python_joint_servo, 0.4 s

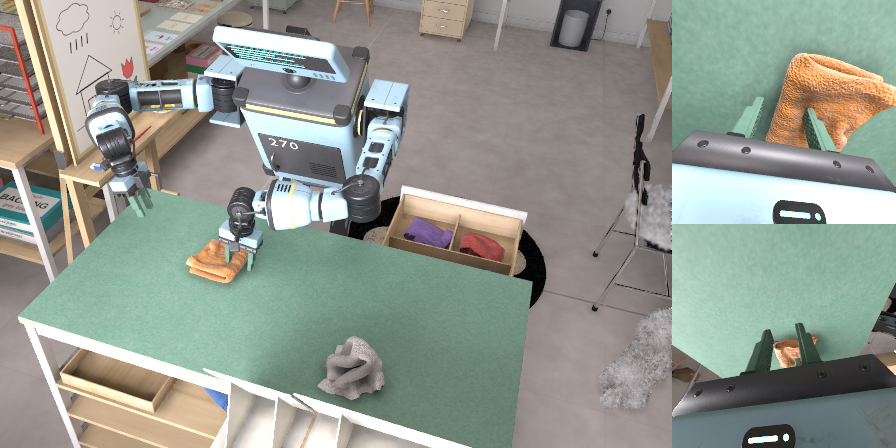R joints 117 69 -83 107 -77 85 -51, 474 -331 941, 0 27 -96, -100 2 0, 32. L joints 111 8 -95 88 84 -78 78, 479 -50 827, 0 -11 -99, -4 -99 11, 55. Torso joints 385. Base. Camera 1663 538 2019, -75 -20 -63, -28 96 4
right.servo_j([2.040, 1.207, -1.457, 1.874, -1.346, 1.487, -0.882])
right.gripper.move(0.032)
left.servo_j([1.941, 0.137, -1.657, 1.529, 1.462, -1.357, 1.367])
left.gripper.move(0.055)
torso.move(0.385)
base.move(0.000, 0.000, 0.000)

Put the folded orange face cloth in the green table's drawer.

right.servo_j([2.039, 1.207, -1.457, 1.873, -1.345, 1.487, -0.883])
left.servo_j([1.929, 0.131, -1.662, 1.520, 1.452, -1.349, 1.364])
